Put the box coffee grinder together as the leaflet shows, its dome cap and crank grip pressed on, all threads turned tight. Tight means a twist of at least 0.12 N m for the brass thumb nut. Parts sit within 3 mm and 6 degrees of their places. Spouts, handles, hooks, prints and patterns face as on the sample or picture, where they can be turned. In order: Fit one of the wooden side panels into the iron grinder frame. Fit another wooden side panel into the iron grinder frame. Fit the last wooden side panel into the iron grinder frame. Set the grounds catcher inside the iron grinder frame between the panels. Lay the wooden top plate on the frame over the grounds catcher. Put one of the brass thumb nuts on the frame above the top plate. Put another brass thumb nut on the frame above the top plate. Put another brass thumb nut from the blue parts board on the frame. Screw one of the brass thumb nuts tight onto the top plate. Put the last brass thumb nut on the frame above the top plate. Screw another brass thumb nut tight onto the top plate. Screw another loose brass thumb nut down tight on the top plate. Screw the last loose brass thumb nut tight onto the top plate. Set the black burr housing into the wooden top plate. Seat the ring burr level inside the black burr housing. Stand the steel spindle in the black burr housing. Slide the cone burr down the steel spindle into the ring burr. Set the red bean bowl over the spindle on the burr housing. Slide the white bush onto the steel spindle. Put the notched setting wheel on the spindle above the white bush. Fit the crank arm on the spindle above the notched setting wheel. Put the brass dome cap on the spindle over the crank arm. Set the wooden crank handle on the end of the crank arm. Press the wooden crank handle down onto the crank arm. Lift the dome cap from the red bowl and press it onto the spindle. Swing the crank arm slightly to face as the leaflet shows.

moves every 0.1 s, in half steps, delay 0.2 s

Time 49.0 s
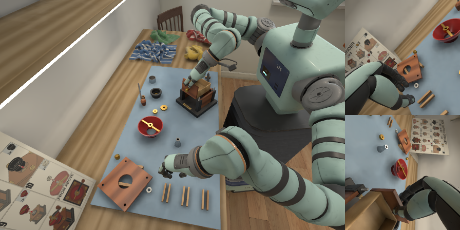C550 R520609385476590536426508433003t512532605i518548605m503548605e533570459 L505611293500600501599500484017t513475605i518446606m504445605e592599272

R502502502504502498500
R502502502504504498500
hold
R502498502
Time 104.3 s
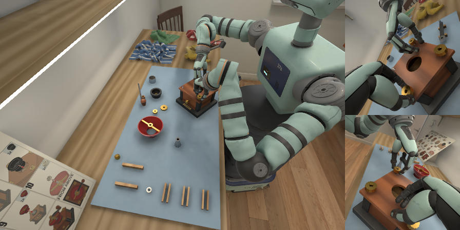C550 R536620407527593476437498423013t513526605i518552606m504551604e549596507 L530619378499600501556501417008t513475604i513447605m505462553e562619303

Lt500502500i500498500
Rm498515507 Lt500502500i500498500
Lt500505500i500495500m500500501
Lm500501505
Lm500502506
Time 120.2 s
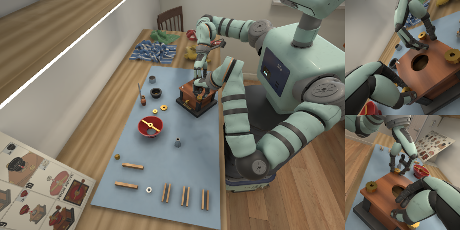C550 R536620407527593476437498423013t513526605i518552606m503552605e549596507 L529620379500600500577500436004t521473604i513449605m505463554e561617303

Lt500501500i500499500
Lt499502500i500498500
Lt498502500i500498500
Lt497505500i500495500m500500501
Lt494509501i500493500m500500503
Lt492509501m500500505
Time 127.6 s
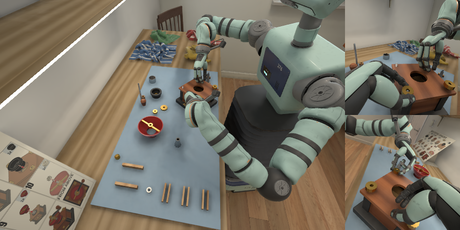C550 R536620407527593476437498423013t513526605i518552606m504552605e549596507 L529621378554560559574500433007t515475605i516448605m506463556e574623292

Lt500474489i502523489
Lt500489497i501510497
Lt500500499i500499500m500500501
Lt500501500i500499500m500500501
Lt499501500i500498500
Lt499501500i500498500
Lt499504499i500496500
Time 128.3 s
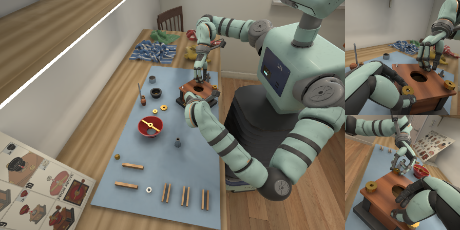C550 R536620407527593476437498423013t513526605i518552606m504553605e549596507 L529621378554560559574500433010t515478605i515446605m506463556e574623292

Lt498506499i499493500m500500503
Lt499504500i499495500m500500505
L500498500t499502500
Lt499500500i499499500m499500504
Lt499500500i499499500
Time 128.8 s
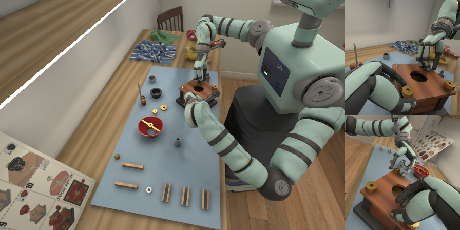C550 R536620407527593476437498423013t513526605i518552606m504553605e549596507 L529621378554560559574500433018t514482604i514440605m506463558e574623292

hold
Li499499500
Rm497519506
Rt500499500i500501500m497520506
R502504500t500497500i500503500m497523505 Lt500499500i499500500
R500486500m498524505
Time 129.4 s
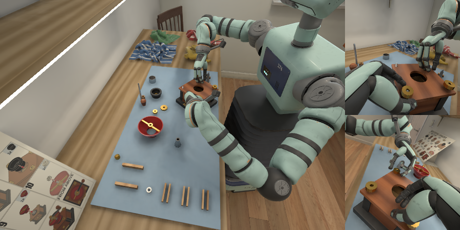C550 R536620407527593476437498423013t513526605i518552606m503553605e549596507 L529621378554560559574500433019t513483604i513439605m505463562e574623292

R494460502 L500484500
R490436506m500508500 L500464500
R492436510m502487497 L500444490496500502500
R496452510m502482496 L497434474490498504500
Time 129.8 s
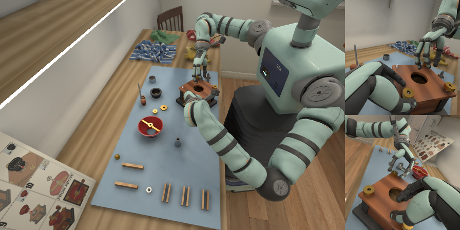C550 R535616408528593477437500423028t513524605i518555606m501574610e549593507 L528620378554560559574500432018t513482604i513440605m505463562e574622291

R498472508m501485496 L486448452480492507500
L478474433472488509500
Rm500497499 L473490421468486509500
R500498498 L471496419466484511500
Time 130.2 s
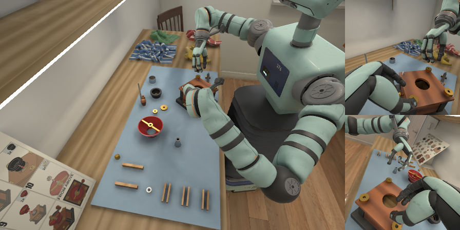C550 R534605410528593477437500423020t513523605i518555606m503558606e549586507 L526608370549568554577496436018t513482604i512439605m505463562e572611288

L473496421466484513500
L475498421468484513500
L475500421468484513500
L473502421468482515500e516482487
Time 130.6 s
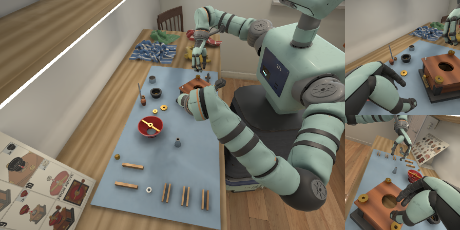C550 R533605409528593477437500423019t513523605i518555606m503556605e549586507 L519608351537584541584488447018t513482604i512439605m505463562e576599281

L473502423471482517500
L473502423473482517500
L475502421473480517500
L475504423473480517500
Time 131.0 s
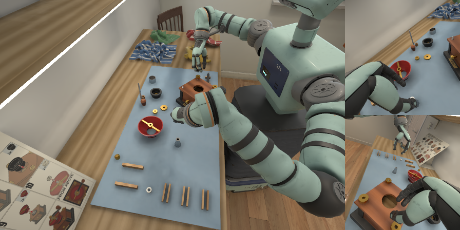C550 R533605409528593477437500423019t513523605i518555606m503556605e549586507 L513609336524593527591488460018t513482604i512439605m505463562e580594278

L476504427475482517500
L478502433477484517500
L484502451480486515500
L491500466486490510500
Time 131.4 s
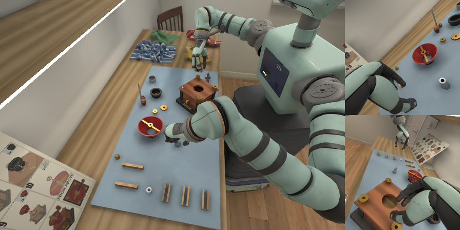C550 R533605409528593477437500423019t513523605i518555606m503556605e549586507 L505610315507599508597494478018t513482604i512439605m505463562e585592275

L495498482494496506500
hold
hold
hold
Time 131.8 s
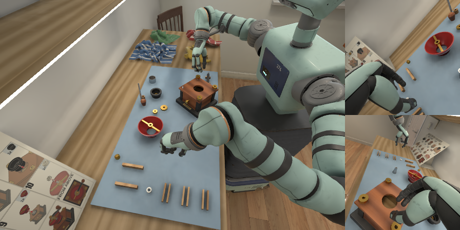C550 R533605409528593477437500423019t513523605i518555606m503556605e549586507 L503611309501600501599500484018t513482604i512439605m505463562e588591273

hold
hold
R502500504 L504496504
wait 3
Rt500499500i500501500
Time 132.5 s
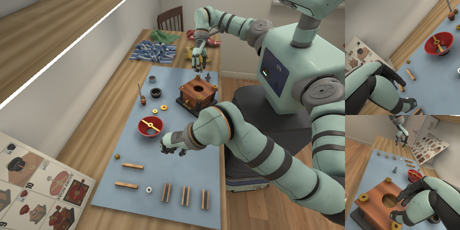C550 R533606410528593477437500423019t513523605i518555606m503556605e549586508 L503611309501600501599499483018t513482604i512439605m505463562e588591273

Rt500494501i499508501m500494496
Rt499482502i497520502m501485484
Rt500473500i496528499m502482470
Rt500472497i495525496m502489466
Ri497515496m501495476
Rm500498489
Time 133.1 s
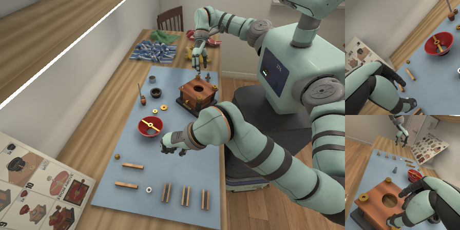C550 R533606410528593477437500423037t512508607i516574608m504541589e549586508 L503611309501600501599499483018t513482604i512439605m505463562e588591273

Rm500499494
hold
hold
hold
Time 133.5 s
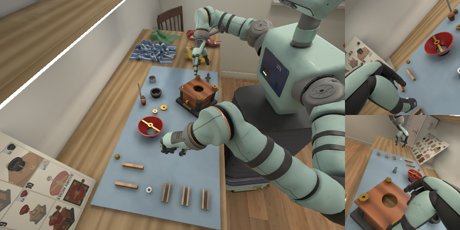C550 R533606410528593477437500423060t512490603i513588604m505536565e549586508 L503611309501600501599499483018t513482604i512439605m505463562e588591273

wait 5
R500482500500498500500t500505501i500495501
R494466496500496502500t500513502i500488502
R473462483500492508500t500517501i500484501
R453466470502486512500t500514501i500486501
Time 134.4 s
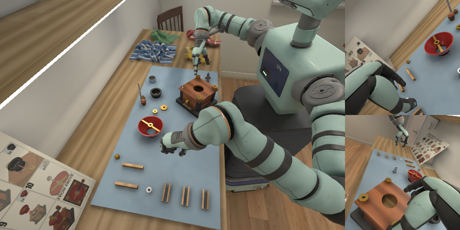C550 R533604410528593477437500422059t512490603i513588604m505536563e549586507 L503611309501600501599499483018t513482604i512439605m505463562e588592273

R437490460505480516500t500512500i500489500
R426514452505476518500t500504500i500492500
R422532453505476518500t500507500i500496500m500500499
R424540455505476518500t500502500
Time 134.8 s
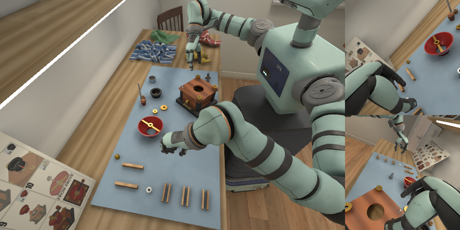C550 R523599404523596482446497416033t512507605i513570606m505536563e542585498 L503611309501600500599499483018t513482604i512439605m505463562e588591273

R428546454505478518500t500504500i500496500 L504496502
R430548456505478518500t500503500
R433552458507478516500t501500500i500499500m500500501
R433556458507478516500t500505499i500495499m500500499
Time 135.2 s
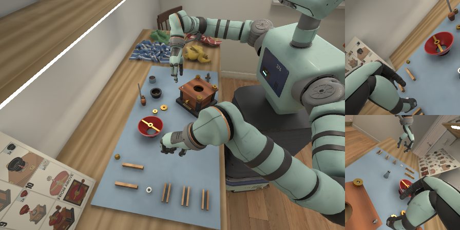C550 R506608393514598489463495407026t512512605i513565606m505536562e535592482 L503611309501600500599499483018t513482604i512439605m505463562e588591273

R437560460506480514500t500502500i500499500m500500501
R441564464506482514500t500502500i500497500
R453566472506484512500i500501500m500500501
R465564481504488510500
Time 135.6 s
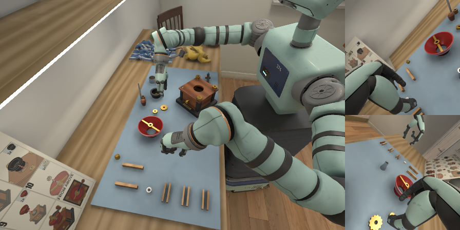C550 R490620384506600496479497402020t513516604i513561605m505536562e532597465 L503611309501600501599499483018t513482604i512439605m505463562e588591273

R480550491502494506500
R494536498
R500518502500500502500
hold
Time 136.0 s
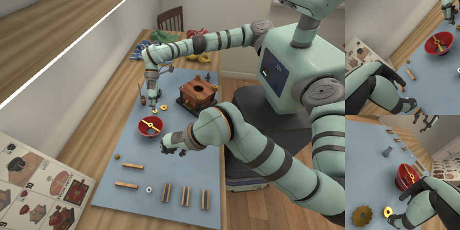C550 R482633379501600500489500401020t513516604i513562605m505536563e533601453 L503611309501600501599499483018t513482604i512439605m505463562e588591273

R502498502500500502500
hold
R504498502
R504510504
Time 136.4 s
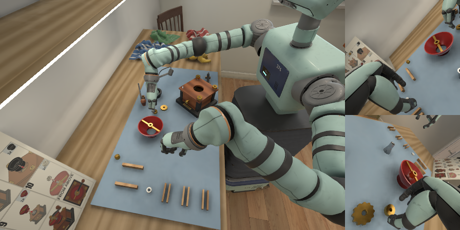C550 R481636378500600500489500401021t513516604i513562605m505536563e533603452 L503611309501600501599499483018t513482604i512439605m505463562e588591273

R502522504t500503500i500498500
R502526502t500505500i500496500
R504522502t500505500
R504512502t500505500i500496500
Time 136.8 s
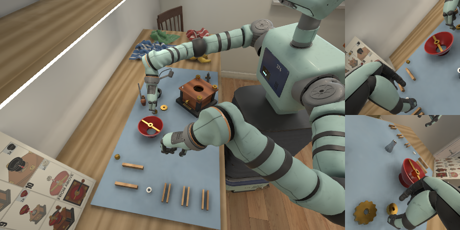C550 R481639379500600500489500401020t513516605i513562605m505536563e533604453 L503611309501600501599499483018t513482604i512439605m505463562e588591273

Rt500504500i500496500
Rt500504500i500496500
Rt500504500i500495500
Rt500504500i500495500
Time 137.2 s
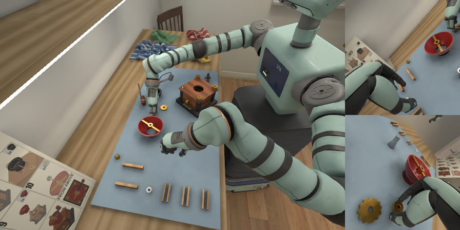C550 R481643378500600500489500401012t513522605i513557605m505536563e534606452 L503611309501600501599499483018t513482604i512439605m505463562e588591273

Rt500501499i500498499
Rt500505498i500495498m500500499
Rt501509497i501491497m500500497
Rt501511497i501490497
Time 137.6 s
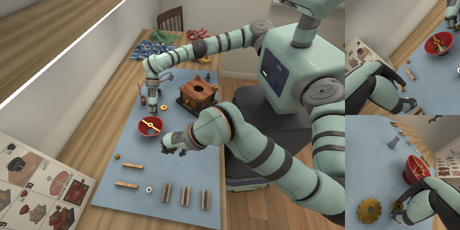C550 R481643378500600500489500401009t513524605i513555606m505536563e534606452 L503611309501600501599499483018t513482604i512439605m505463562e588591273

Rm500500497
Rm500500497
hold
R502496504m500500497
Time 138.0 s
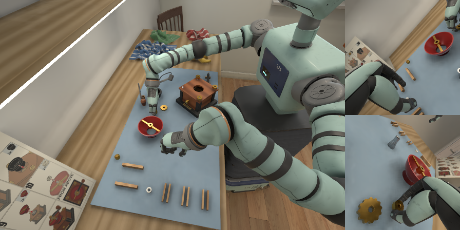C550 R481643378500600500489500401007t513525604i513554605m505537559e534606452 L503611309501600501599499483018t513482604i512439605m505463562e588591273

R504494504
hold
Rm500500498
hold
hold
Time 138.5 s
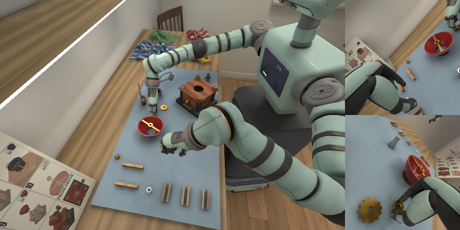C550 R481643379500600500489500401007t513525604i513554605m505537555e534606453 L503611309501600501599499483018t513482604i512439605m505463562e588591273

R502480504m500501498 L504480506t499496500i500504500
R506458504 L506462514502502498500
R514436510500506500500 L515450536508506494500t500496500i500505500
R525420515500512500500 L526448557514510492500t500496500i500505500
R539416525500518500500 L537458577518514487500t500496500i500505500
